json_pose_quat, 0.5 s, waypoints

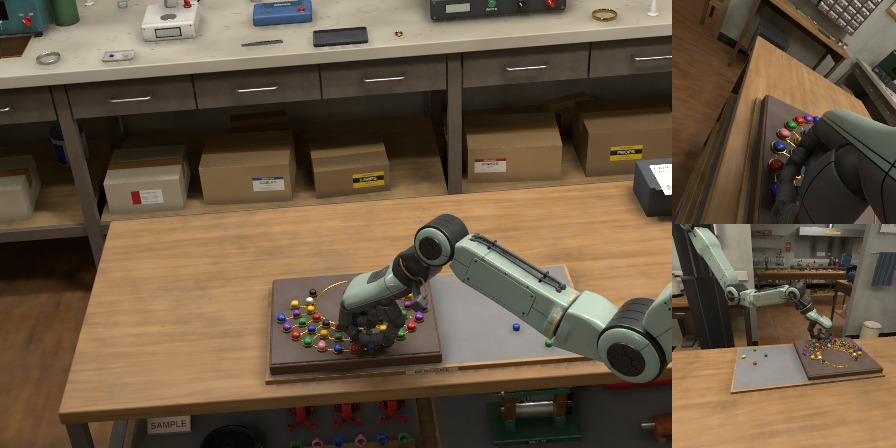R 639 394 46, 1 1 -100, 67 74 1, 0, tips 22 48 127, 26 61 128, 8 52 80, -13 49 72. Camera -637 890 1216, 78 -28 -56, -38 -92 -7
{"arm": {"position": [0.639, 0.394, 0.046], "rotation": [0.003, 0.358, 0.934, 0.006], "gripper": 0.000, "thumb": [0.022, 0.048, 0.127], "index": [0.026, 0.061, 0.128], "middle": [0.008, 0.052, 0.080], "ring": [-0.013, 0.049, 0.072]}}

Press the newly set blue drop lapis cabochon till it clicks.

{"arm": {"position": [0.636, 0.385, 0.076], "rotation": [0.000, 0.358, 0.934, -0.001], "thumb": [0.022, 0.040, 0.129], "index": [0.024, 0.071, 0.130], "middle": [0.008, 0.052, 0.082], "ring": [-0.013, 0.049, 0.073]}}
